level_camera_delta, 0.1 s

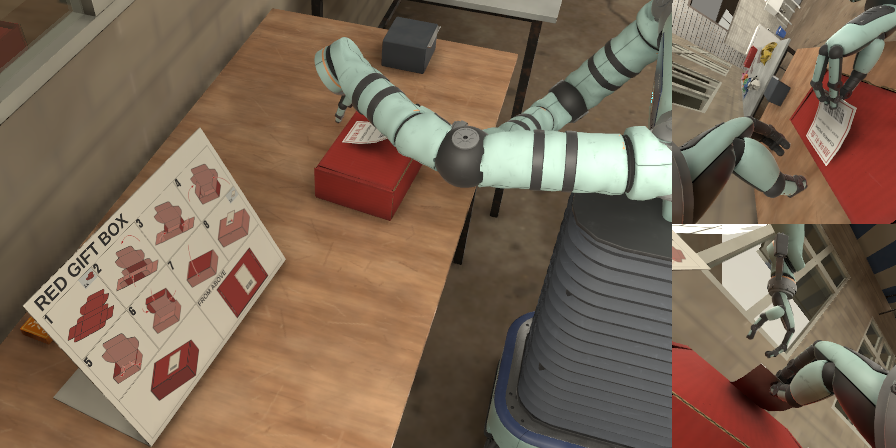R 115 909 1148, -78 51 37, -43 -86 27, 0, tips 13 34 104, 18 41 105, 3 43 105. L 17 864 1146, -22 97 10, -35 2 -94, 39, tips 13 -13 104, 18 -66 105, 4 -65 106. Base. Camera 1033, 0 72 70, 100 0 0

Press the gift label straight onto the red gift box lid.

R506510498495500489500t502517493i498486493m501494497 L509507504500500500499t500501500i500500500m500500500 B500500500
